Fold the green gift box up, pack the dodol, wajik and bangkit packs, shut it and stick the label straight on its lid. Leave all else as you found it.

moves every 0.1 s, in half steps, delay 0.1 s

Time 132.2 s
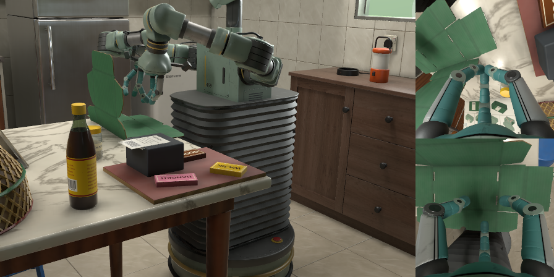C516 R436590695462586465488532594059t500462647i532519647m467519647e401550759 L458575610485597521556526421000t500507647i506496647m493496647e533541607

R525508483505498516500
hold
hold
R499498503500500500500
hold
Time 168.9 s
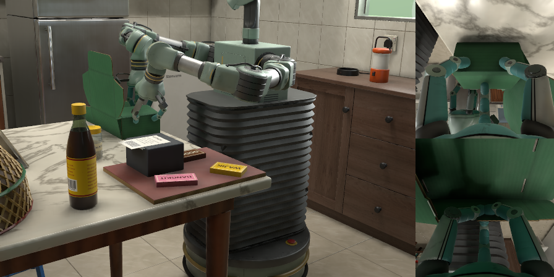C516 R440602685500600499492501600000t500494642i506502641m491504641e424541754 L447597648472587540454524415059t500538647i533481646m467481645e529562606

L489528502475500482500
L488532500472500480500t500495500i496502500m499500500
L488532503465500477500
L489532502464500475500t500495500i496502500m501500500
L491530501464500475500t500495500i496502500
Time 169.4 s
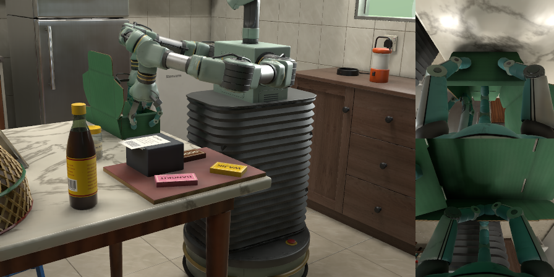C516 R440602685500600499492501600000t500494642i506502641m491504641e424541754 L445603648484596523456514411060t500534647i531483646m462478646e519556612

L492528498469500479500t500495500i496502500m500500501
L492528495475500482500t500495500i496502500m500501501
L493528492483500487500t500495500i496502500m500501501
L495526491493500492500t500495500i495502500
L496526489501500497500t500501500i495502500m499504502
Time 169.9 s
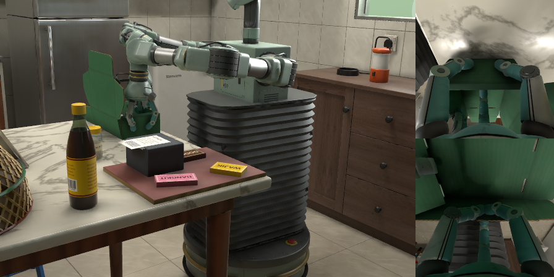C516 R440602685500600498492501600000t500494642i506502641m491504641e424541754 L444605648497600503457501410057t500528647i527485647m459472645e510549619

L497524488509500504500t500502500i495502500m499505502
L499522487514500508500i495503500m498505502
L502518487515500510500i495503500
L503514489512500509500i494503500m498506502
L504508491508498505500i494503499m498506501
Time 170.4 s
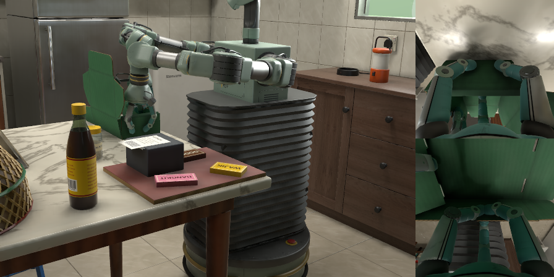C516 R440602685500600499492501600000t500494642i506502641m491504641e424541754 L443607646492599512457507410057t500529647i522488647m456467645e514553616

L503504493i494503499
L501502495497498499500i494503499m498505501
L501500495i495502500
L501500495493500497500i495502500
Li494503500m499504501
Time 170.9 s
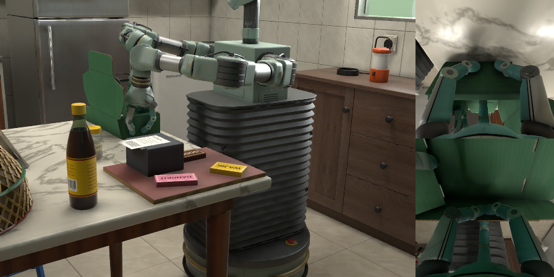C516 R440602685500600499492501600000t500494642i506502641m491504641e424541754 L443607645489598515456509410055t500529647i516491647m450467646e516555614

L499502498495498496500i494503499
L499502498495498496500i497501499
Lt500494498i492504495m508509500
Li492504495
hold
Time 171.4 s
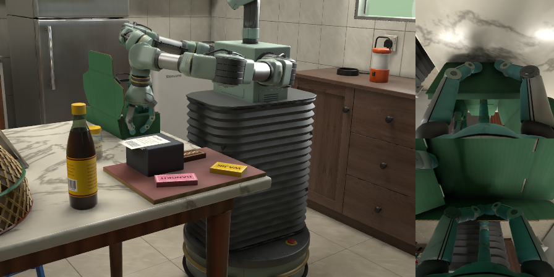C516 R440602685500600499492501600000t500494642i506502641m491504641e424541754 L444607645491599512457507410053t500528646i513494647m449467646e515553615

Lm507507501
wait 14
R500512504t500511493i486493490m515492491
R501506506t500503498i496498498m505497498
R502500508t500499500i501500500m499500500
R504494507t500498500i502501500m499501500
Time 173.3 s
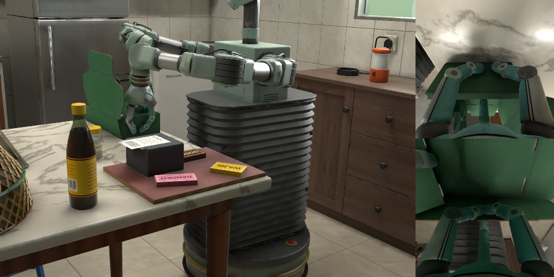C516 R441602685500600499492501600000t500493642i506502641m491504641e424541754 L443607645492599512457507410047t500523645i511496646m450468646e515553615

R503488505
R505480504
R509456507
R508432509502502499500t500496500i503502501m498502500
R496428516500512493500t500481502i514509503m485510502
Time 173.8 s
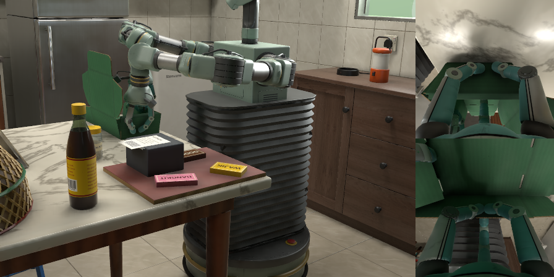C516 R441599686500600500492500600005t500490643i508503641m488505642e425539755 L443607645491599512457507410046t500523645i510497645m450469646e515553615

R482442525500524484500t500472503i523515504m476515504
R469466530499532479500t500471503i529518504m471518504
R466478532498536478500t500470502i529518503m472517503
R465486531498538478500t500471501i528517501m473516501
R465486531498538478500t500472500i527516500m474515500
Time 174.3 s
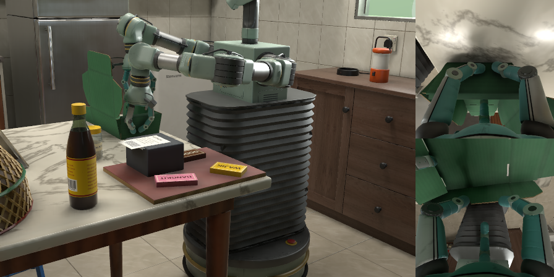C516 R438587691511599499509500600071t500457647i536520647m460523647e424535761 L443607645491599512457507410046t500523645i510498645m450469646e515553615

R465486531500538477500t500471499i525515499m480512500
R465488531501536478500i518511499m485509499
R465490531501536478500t500489500
R464492529499536479500t500496500i504502500
R460496526498536478500
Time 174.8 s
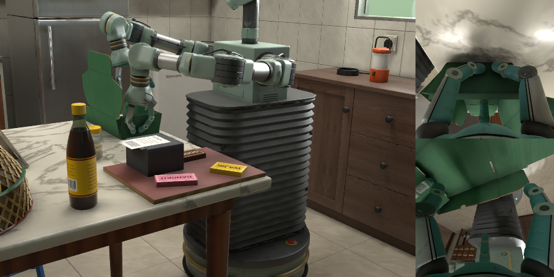C516 R430585697527596493538497593142t500419646i570541646m430540647e421539771 L443607645491599512457507410046t500523645i510498645m450469646e515553615

R455500522498536478500
R450506518498536478500t500501500
R448512515501538478500t500501500
R447516513501538478500
R446516511499538479500
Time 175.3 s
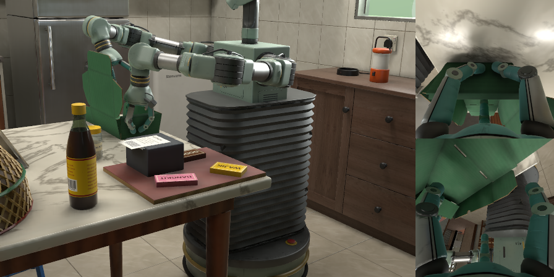C516 R419585702540590482561489578142t500418647i571541647m429541646e419545778 L443607645491599512457507410046t500523645i510498645m450469646e515553615

R446518511498536478500
R446518511498536478500
R446518511498536478500
R447516513499536479500
R453514512500532481500
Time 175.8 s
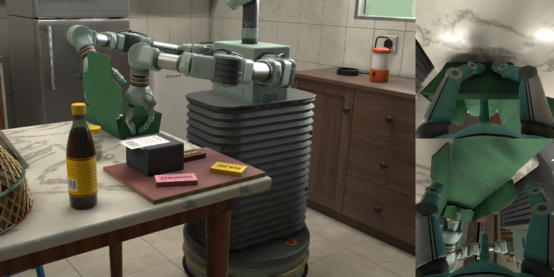C516 R407590704548582469578476558142t500418647i571541647m429541646e418552780 L443607645491599512457507410045t500523645i510498645m450469646e515553615

R461512509500528484500
R477506504
hold
R502498499500502500500
hold
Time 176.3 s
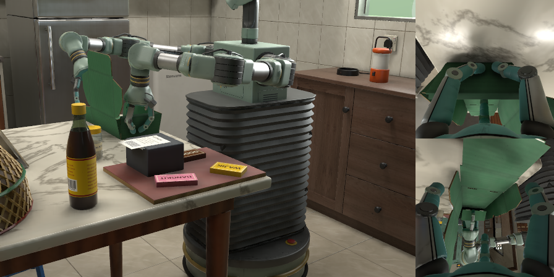C516 R399592705550577460584468543142t500418647i571541647m429541646e417555781 L443607645491599512457507410045t500523645i510498645m450469646e515553615

hold
hold
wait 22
R512506481499500498500
R525516464498500497500
R536520460497500495500
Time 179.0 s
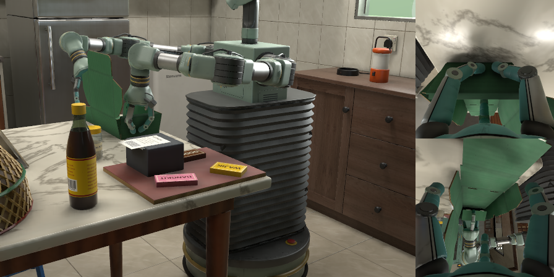C516 R399592705550576459584468543142t500418647i571541647m429541646e417556781 L443607645491599512457507410045t500523645i510498645m450469646e515553615

R543516474
R547508500496502498500
R550502521
R551498535
R550498533500504500500
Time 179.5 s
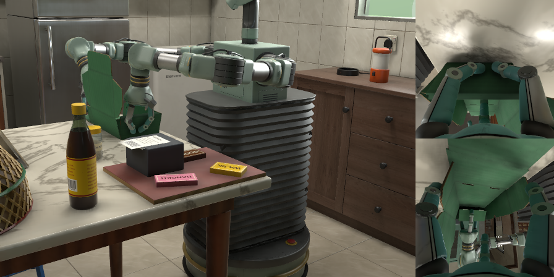C516 R408596701551574457584467543142t500417646i571541647m429541646e417561784 L443607645491599512457507410045t500523645i510498645m450469646e515553615

R541498515500514500500
R531498493500528500500t500502501
R521498476500536500500t500503501
R514496468502538499500
R506496466501528497500
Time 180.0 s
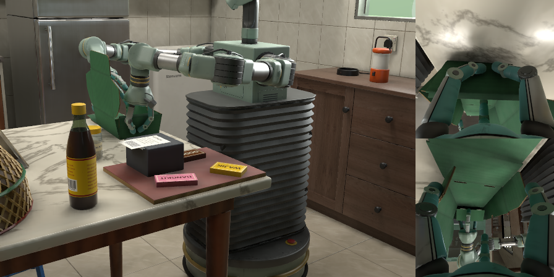C516 R416596702544575450589467531142t500416646i571541647m429541646e418564795 L443607645491599512457507410045t500523645i510500644m451469646e515553615

R498494462499518498500t500502501i495499502 Li495496499
R492494460t500502501i491498504 L503500501499500498500
R491492461t500505500i485496504m504498500 Li496495499
R492496472t500511500i479492505m511494500 L503498505502500499500t500504501i501491502m505506501
Rm510494500 L504494507504500502500t500510501i513484503m509509500
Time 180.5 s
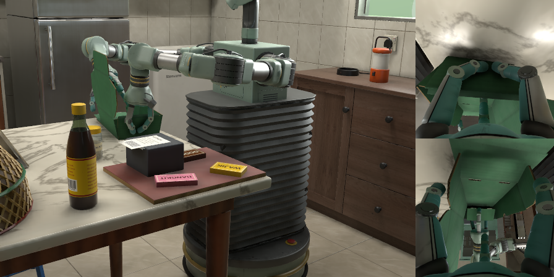C516 R414595695539575446592466519142t500420647i580542642m430540647e417564792 L443607644492599512457507410044t500523645i511505643m454470646e515553615

R501502495t500508500i484494502m510494500 L504490507508500505500t500514502i521479504m512511500
R502502499t500506500i487494501m510494500 L504488507509498507500t500512501i521478503m512511500
R501502502i488494501m510494500 L504486507511498507500i517480501m511511499
Rt500504499i488494500m510494500 L505484504512498509500i511483500m509509499
R501500502t500505499i489495500m508495500 L505482504513500511500i505486499m507508498
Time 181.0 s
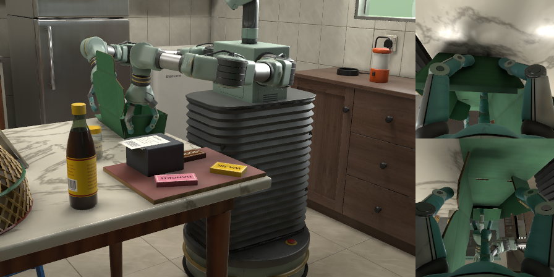C516 R414595693538574445592466519112t500434647i556531646m447531647e417564790 L443606646488598517456510411062t500538646i534487646m465478647e517554613

Rt500507500i495498500m504498500 L503482505513500511500t500499500i499494499m503504499
R501500502t500509500i499501500m503498500 L503484505512500509500t500495499i489506499m504501499
Rt500504500i499500500m501500500 L503486505511500507500t500491498i483513497m508502498
R501500502t500507500i485492499m513492498 L503488505509500507500t500487497i479516495m514504496
R503500501t500516500i471483496m526485495 L502488503508500505500t500492498i488508497m512504497
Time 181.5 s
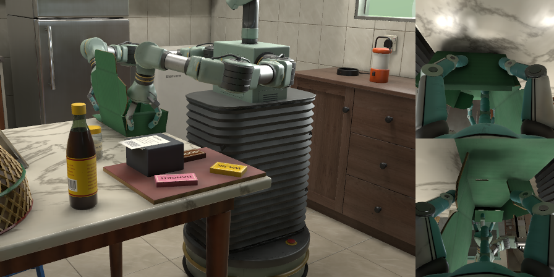C516 R414596694538574445592466518096t500442647i550529646m454527647e417565791 L444602647482595526456516412058t500535646i535483646m469482646e521557611

R503500501t500525498i464479491m534480490 Lt500495500i494501500m508504499
R501500502t500501500i507504501m491505501 Li497495501m503504500
R501500502 Lt500500501i497494501m501503500
Rt500488500 Lt500501501i498494501m499503500
Rt500494500 Lt500502501i500495501m499502500
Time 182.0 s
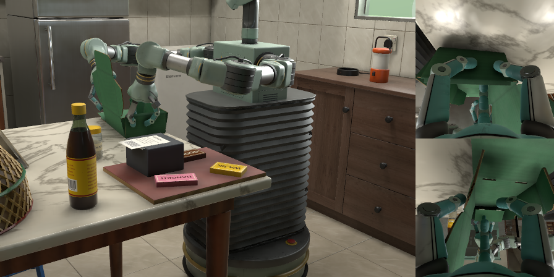C516 R413596694538574445592466518068t500452647i534519646m467519646e417565791 L444601647480593530455518413040t500527645i526491644m476483645e522558610

Rt500499500 Lt500509501i506492502m492499501
Rt500501500m498501500 Lt500510501i509490502m490497501
Li509490502m489497501
Li507492501m492498501
Rt500501500 L503498501i501499500
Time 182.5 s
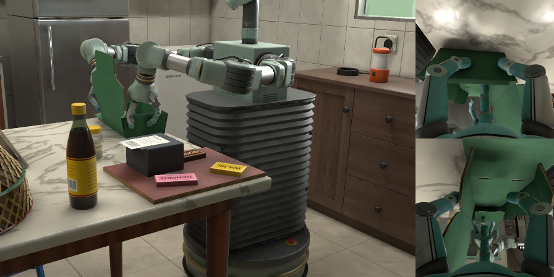C516 R413597694538574445592466518088t500447647i544525647m455526646e417565791 L443601647480593530455518412060t500536646i533481647m467481646e522558610

R503498498 L504498500t500501500i498502499
R503500498 Lm500501500
Rt500501500 Li498502500m501500500
R501500502t500502500 L503498501m503500499
R501500502
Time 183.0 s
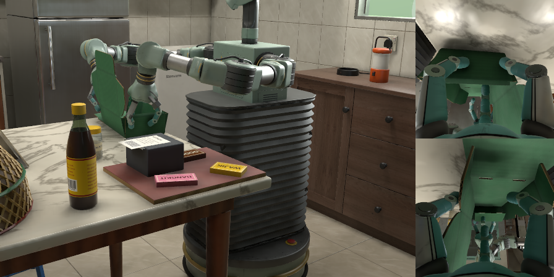C516 R413597694538574445592466518088t500447647i544525647m455526646e417565791 L444601647480593530455518412064t500538647i533480646m462480647e522558610

Rt500501500 Lm504501499
R501500502 Lm504501500
R501500502t500499500 Lm505501500
Lm505502500
Lm505502500
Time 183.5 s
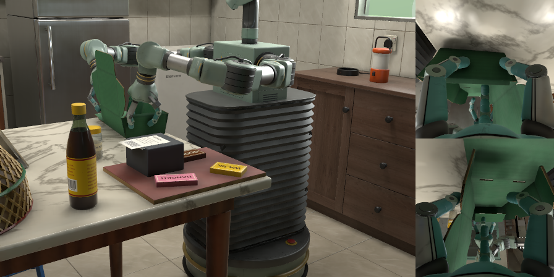C516 R413597694538574445592466518087t500449647i544525647m455526646e417565791 L444601647480593530455518412063t500538647i533481647m464480647e523558610

Lm505502500
hold
Lm505502499
Li498500500
Lm505501499
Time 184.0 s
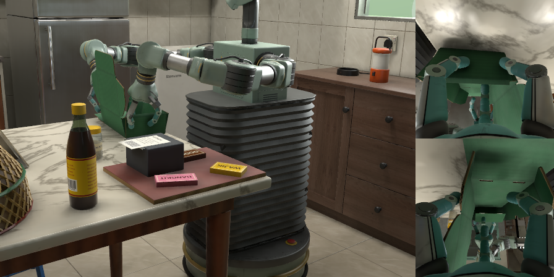C516 R413598694538574445592466518087t500448647i544525647m455526646e417565791 L444601647480593530455518412061t500538647i534481647m466481647e523558610

Lm505501499
Li498501499
R504496500 L504498500
L506498499m505502499
hold
Li498500500
R503498501
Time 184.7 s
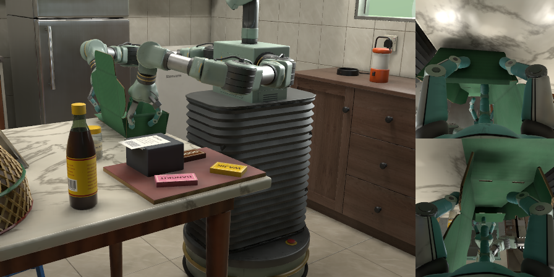C516 R413597694538574445592466518087t500448647i544525647m455526646e417565791 L444601647480593530455518412060t500538647i533482646m468481647e523558610

hold
R501498502t500505500i496498500m505497500
R497500507498502501500t500507500i495497500m506497500 L501502502496502498500i497499500
R493502511497504499500t500508499i490495499m510494499 L501504502492504495500
R488504514496506498500t500515498i480489496m519489496 L502508503489506493500m503502499
R482504517496508498500t500523495i471483490m529483491 L503508505486508492500
R482504517496508498500t500520495i475485490m525486491 L503510505486508492500
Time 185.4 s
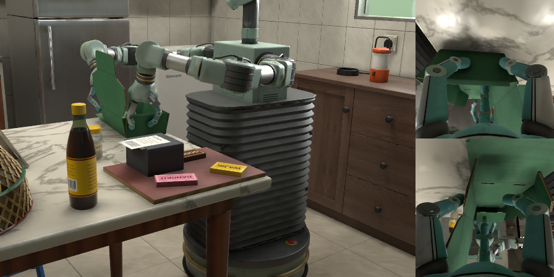C516 R412598695537573443593466517066t500456646i535520646m465520645e417566793 L444602647483595527454516413059t500538647i532481646m468481646e521556611

R484504519496508498500t500495502i510506503m490506503 L502512503486508492500i499499500m502500500
R486504515496506498500t500485504 L502512503486506492500i500499500
R492504514 L502514503489504493500
R515500514497504499500t500495501i509505502m491505502 Li501500500m503500501
R539498519500502500500
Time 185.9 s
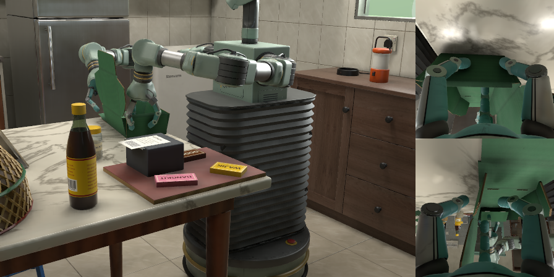C516 R408600699536571439593465513062t500458647i532519646m467519646e418569797 L444603648489598518450510414059t500538647i531481646m467481645e517553613

R557498513t500502499
R562498502t500501500 Lm504501501
R561498485t500501500
R558498472t500502500 Li501499500
R550498459
